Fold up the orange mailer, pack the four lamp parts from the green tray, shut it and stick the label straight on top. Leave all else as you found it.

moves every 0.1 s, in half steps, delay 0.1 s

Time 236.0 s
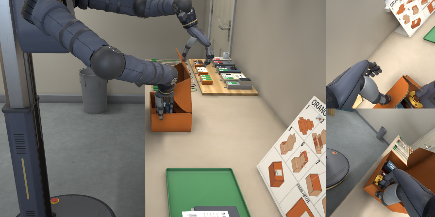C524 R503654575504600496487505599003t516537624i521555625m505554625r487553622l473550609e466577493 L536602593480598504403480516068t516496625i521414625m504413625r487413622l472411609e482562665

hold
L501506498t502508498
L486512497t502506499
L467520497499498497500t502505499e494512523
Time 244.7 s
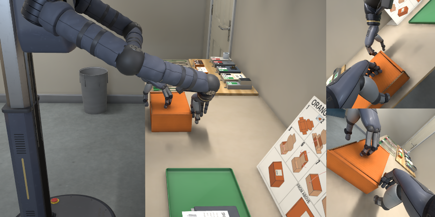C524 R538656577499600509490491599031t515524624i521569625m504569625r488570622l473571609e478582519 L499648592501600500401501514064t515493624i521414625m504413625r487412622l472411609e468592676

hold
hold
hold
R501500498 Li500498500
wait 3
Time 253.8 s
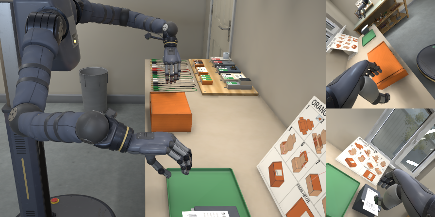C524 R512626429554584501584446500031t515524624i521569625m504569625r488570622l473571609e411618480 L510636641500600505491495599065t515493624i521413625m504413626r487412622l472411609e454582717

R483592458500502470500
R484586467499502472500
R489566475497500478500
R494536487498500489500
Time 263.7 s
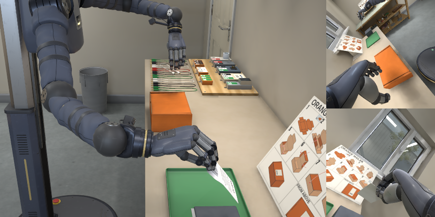C524 R529610421573569501569427501000t515541623i521552624m505552625r488550621l473550609e430599481 L514619641499600505490495599065t515493624i521413625m504413626r487412622l472411609e456563716

hold
hold
hold
hold
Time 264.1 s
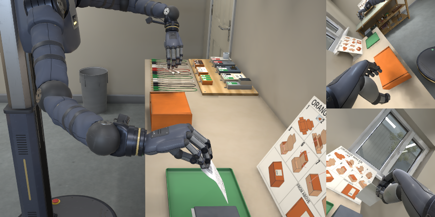C524 R527610421573569501569427501000t515541623i521552624m505552625r488550621l473550609e430599481 L513619641499600505489495599065t515493624i521413625m504413626r487412622l472411609e456563716

hold
hold
hold
R505500534499500508500
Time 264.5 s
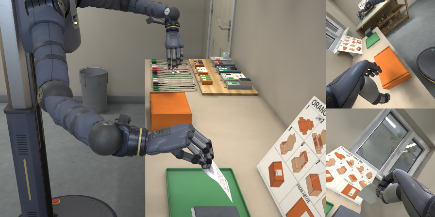C524 R527609421573568501568427501000t515541623i521552624m505552625r488550621l473550609e430599481 L512618641499600505489495599065t515493624i521413625m504413626r487412622l472411609e456563716

R507500572499500515500
R504500599500500519500
R503496607500500519500
R505496609501500522500
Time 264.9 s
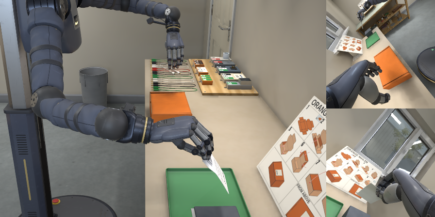C524 R528610436565576500576435501000t515541623i521552624m505552625r488550621l473550609e419606484 L512618641499600505489495599065t515493624i521413625m504413626r487412622l472411609e456563716

R508498611501500522500
R508498611501500522500
R508498611501498522500
R507498610501498522500t502508498i499494498m500495497
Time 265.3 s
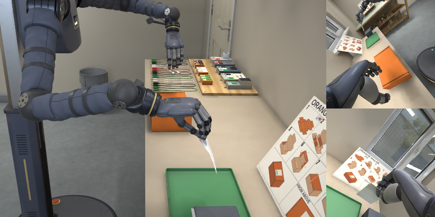C524 R529610460551586500586449501000t515541623i521552624m505552625r488550621l473550609e413607485 L512618641499600505489495599065t515493624i521413625m504413626r487412622l472411609e456563716

R507496610501500522500e520508511
R508498611501500522500
R509498609501500522500t502509497i500492497m500495497
R507500608501500522500
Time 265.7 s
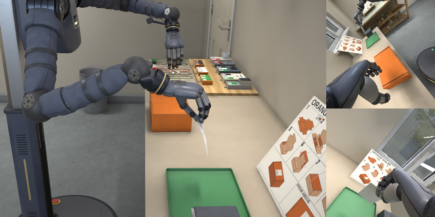C524 R530610485537593500593463501000t515541624i521553625m504551624r488550621l473550609e419608487 L512618641499600505489495599065t515493624i521413625m504413626r487412622l472411609e456563716

R507500608500500523500
R507500610500500523500
R508498611501500522500
R507500610501500522500
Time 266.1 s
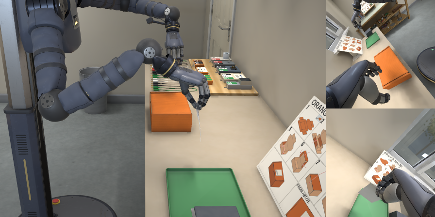C524 R530610505522597500597478501000t516541624i522552625m504551624r488550621l473550609e429608490 L512618641499600505489495599065t515493624i521413625m504413626r487412622l472411609e456563716

R505502609502500520500
R496506609
R488512608499498496500
R478518607500498481500
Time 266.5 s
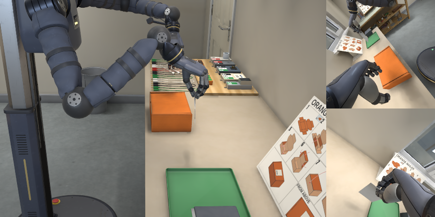C524 R530611532511599500599489500000t516541624i522552625m504551624r488550621l473550609e443611501 L512618641499600505489495599065t515493624i521413625m504413626r487412622l472411609e456563716

R470520606501500473500
R466522605500500468500
R467524603501500466500
R467526603501500466500
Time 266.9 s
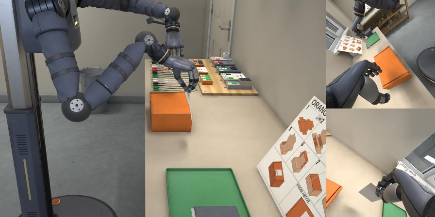C524 R525615555531595500595469501000t516541624i522552625m504551624r488550621l473550609e433621513 L512618641499600505489495599065t515493624i521413625m504413626r487412622l472411609e456563716

R467526603501500466500
R467526603499500466500
R467526603499500466500e439524561
R467524603499500466500e465514539
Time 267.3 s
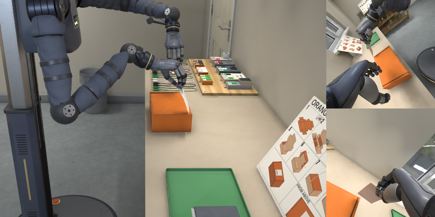C524 R519620575551586500586449500000t516541624i522552625m504551624r488550621l473550609e422627523 L512618641499600505489495599065t515493624i521413625m504413626r487412622l472411609e456563716

R469524597500500468500e495504520
R474522582501498473500e499504521
R481516561501498479500e493504527
R490508535500500487500e495504520
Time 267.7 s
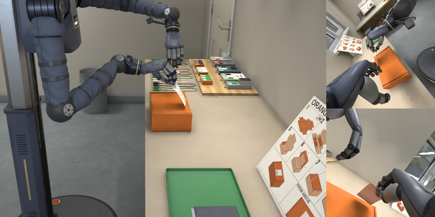C524 R513625598571571501571429501000t516541624i522552625m504551624r488550621l473550609e417629532 L512618641499600505489495599065t515493624i521413625m504413626r487412622l472411609e456563716

R496502511
Rt500509497m500496499
hold
hold
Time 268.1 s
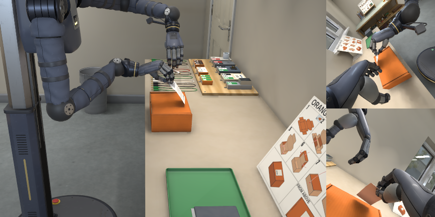C524 R512625601573568500568427501000t516541624i522552625m504551624r488550621l473550609e417629533 L512618641499600505489495599065t515493624i521413625m504413626r487412622l472411609e456563716

hold
R501500498
R501500496
hold
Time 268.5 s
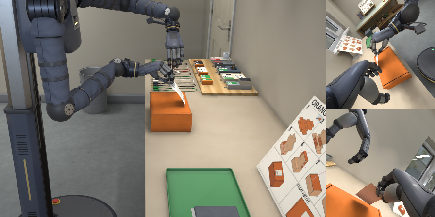C524 R512626600573568500568427501000t515541624i522552625m504551625r488550621l473550609e417629533 L512618641499600505489495599065t515493624i521413625m504413626r487412622l472411609e456563716

hold
hold
R502512501494494500500
R503522503489488501500
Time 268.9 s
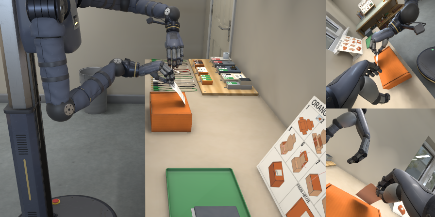C524 R512626600573568501568427501000t515541624i522552625m504551625r488550621l473550609e417629533 L512618641499600505489495599065t515493624i521413625m504413626r487412622l472411609e456563716

R493524502492490499500
R483522500
R475522498 L499504496
R473524499 L498510489
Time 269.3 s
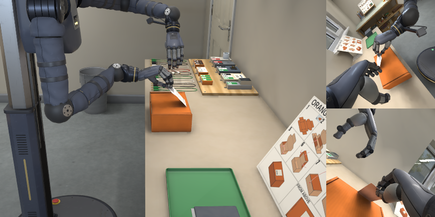C524 R510631600573568501568427509000t515541624i522552625m504551625r488550621l473550609e417629529 L512618641499600505489495599065t515493624i521413625m504413626r487412622l472411609e456563716

R473528499 L497532465
R475532498 L497554440
R478534497m501495497 L497568423500502500500
R480536497 L496570418
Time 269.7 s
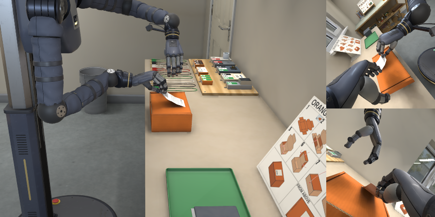C524 R505637600573568501568427509000t515541624i522552625m504551625r488550621l473550609e412629528 L512627632499600505490495599065t515493624i521413625m504413626r487412622l472411609e459567712

R484538499 L497564416e537530443
R485536499 L499554422
R490524499 L502542437
R496512499 L500536456
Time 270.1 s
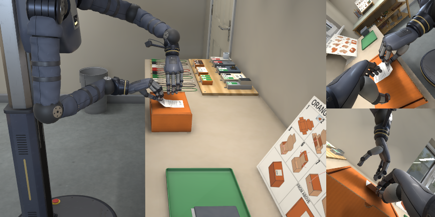C524 R501645600573568501568427509000t516540624i522552625m504551624r488550621l473550609e409629527 L512640614499600505490495599065t515493624i521413625m504413626r487412622l472411609e467574700

L500530475
L499530489
L499526496
L501522498
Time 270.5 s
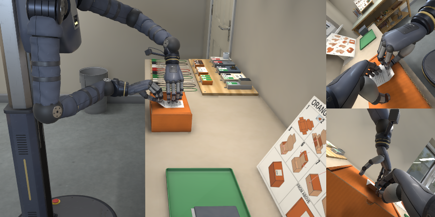C524 R501646600573568501568427509000t516540624i522552625m504551624r488550621l473550609e408629526 L512647609499600505490495599065t515493624i521413625m504414626r487412622l472411609e469579694

R498500499 L500516500
Lm500497501
Lm500496501
Lm500495501
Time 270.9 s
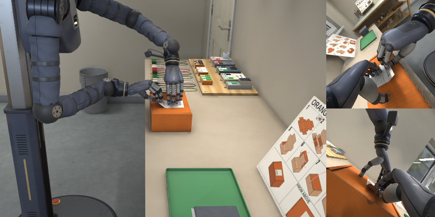C524 R501646600573568501568427509000t516540624i522552625m504551624r488550621l473550609e408628526 L512648609500600503490497599063t515493624i521414625m504416625r487412622l472411609e468580694

Rt500508497i499494497m500497498l500499500 Li500498500
Rt500503499i500498499m500499499 Lm500494501
Rt500499500i500501500m500501500r500501500l500501500 Lm499493501
Rt500498500i500502500m500502500r500503500l500503500
Rt500497500i500503500m500503500r500504500l500505500 Lm499493501
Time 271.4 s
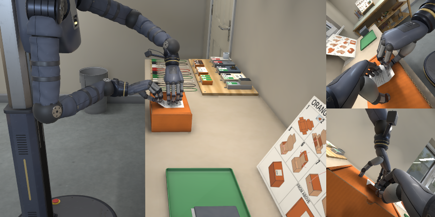C524 R501646600573568501568427509000t516539624i522553625m504552624r488550621l473550609e408629526 L512648609500600503490497599064t515493624i521414625m504415625r487412622l472411609e468580694

Rt500496500i500505500m500505500r500505500l500505500 Lm499493501
Rt499491500i500508501m500509501r500510501l499511500 Li499498501m499493502
Rt499491500i500507501m500508501r500509501l500508500 Lm500493502
Rt499492499r499507501l500507500 Lm500493502
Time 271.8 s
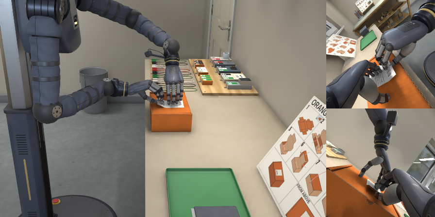C524 R501646600573568501568427509012t516532625i522560625m504559625r488559621l473559609e408629526 L512647609500600503490497599064t515493624i521414626m504414625r487412622l472411609e468580694

Rt498494499i499502500l500505500 Lm500493501
Rm500501500 Lm500493501
Li499497500
Rt498496501 Li499497499
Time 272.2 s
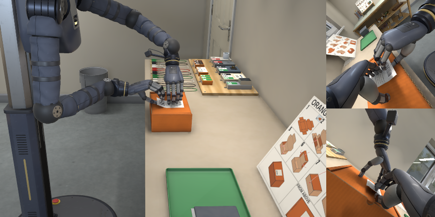C524 R501646600573568501567427509019t516529623i521563625m504563625r487564622l473565609e409629527 L512647609500600503490497599065t515493624i521414626m504413625r487412622l472411609e468580694

hold
hold
hold
R498502499t499498501
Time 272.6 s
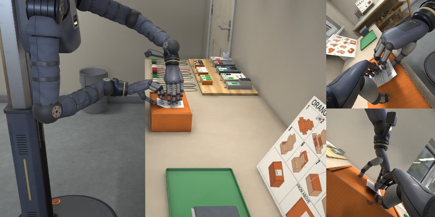C524 R501646600573568501568427508020t515528624i521563625m504563625r487564622l473566609e408629526 L512648609500600503490497599066t515493624i520411625m504413625r487412622l472411609e468580694

R484502499 Li500501500
R468500495e484496486
R462496487t500498501
R463490479502502501500t500499501 Li500502500
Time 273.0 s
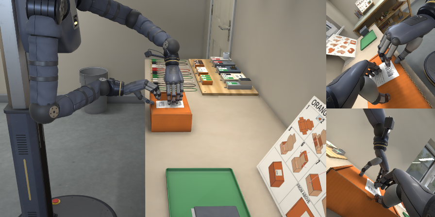C524 R495645599573568501568427509019t514529624i521563625m504563625r487564622l473566609e405628524 L512648609501600503490497599066t515493624i520412625m504413625r487412622l472411609e468580694

R459480459504504501500 Lm499494502
R458472439506506500500t501501500 L497512503
R464468426506506500500t501503499 L497502503i501502501
R476470422506506502500 L496494501m500494502
